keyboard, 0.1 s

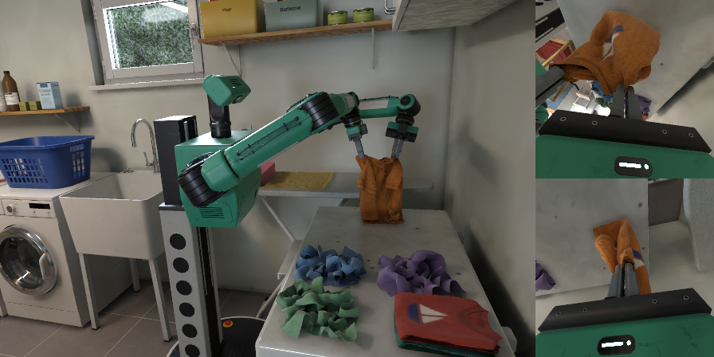R 344 306 1391, 25 97 -5, 29 -2 96, 3. L 466 309 1367, -37 84 -40, 91 23 -35, 4. Base. Camera 551, -2 26 97, 100 6 0

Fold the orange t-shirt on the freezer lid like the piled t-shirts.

R> w1 x3 L> w1
